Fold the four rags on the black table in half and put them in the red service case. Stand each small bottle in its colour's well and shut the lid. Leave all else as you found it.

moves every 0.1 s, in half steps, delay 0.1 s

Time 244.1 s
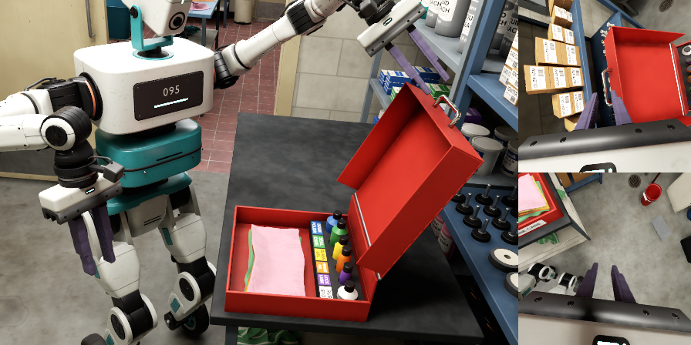C531 R442655411514598490443500418032e360607431 L598576470570564468433574502030e538565558

hold
L504504498500500500494
L510508494
L516514493
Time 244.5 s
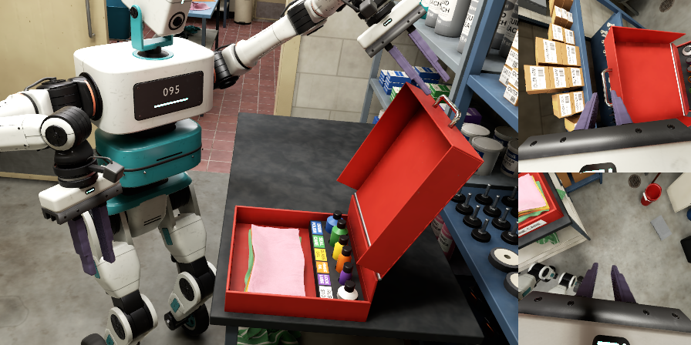C531 R442655411514598490443500418032e360607431 L599576470570564468433574501030e539565558

L518520491
L520520489
L522518489
L522520491
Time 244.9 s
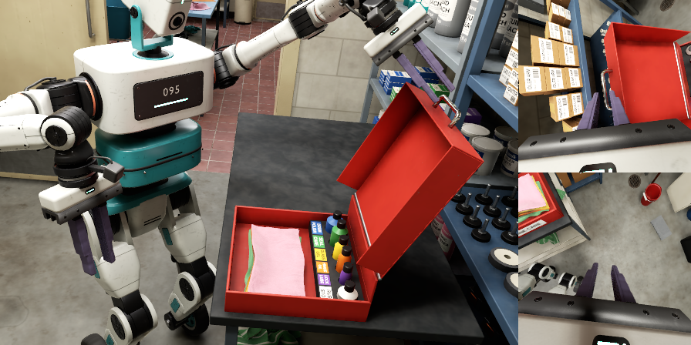C531 R442655411514598490443500418032e360607431 L603580468570564468433574501024e540568556

L520520491
L516514491500500500497
L510510494500500500497
L506506498
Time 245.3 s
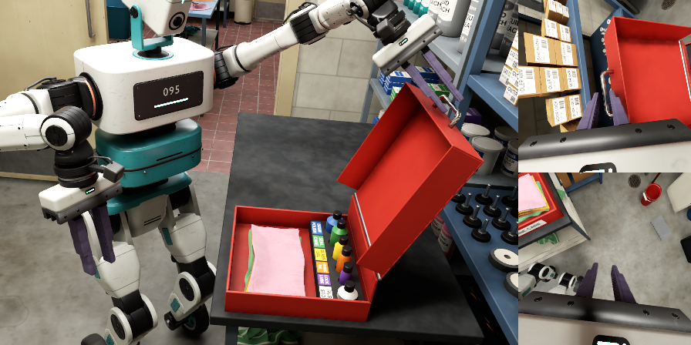C531 R442655411514598490443500418032e360607431 L607584466570564468433574502024e540570553

L502502500
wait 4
L500500500500500500479
hold
hold
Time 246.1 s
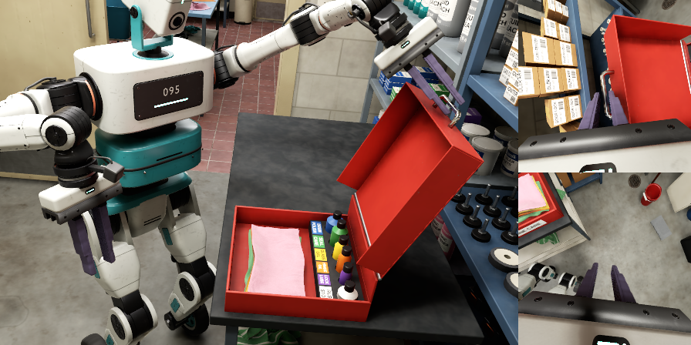C531 R442655411514598490443500418032e360607431 L608584465570564468433574501021e541571553

hold
hold
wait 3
L494494500
L482490501498500500500
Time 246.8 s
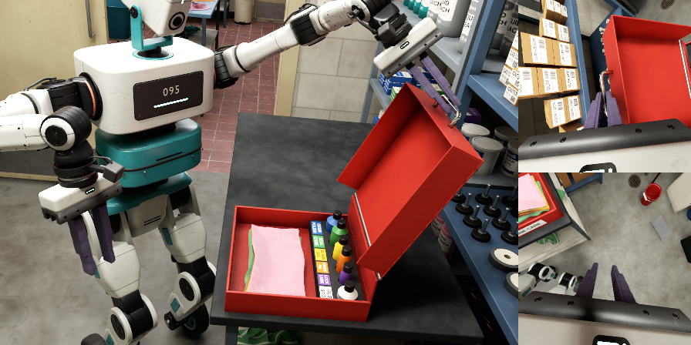C531 R442655411514598490443500418032e360607431 L607585465570564468433574502010e541571553

L466486501
L456484500498500502500
L452486502498500504500
L450484502
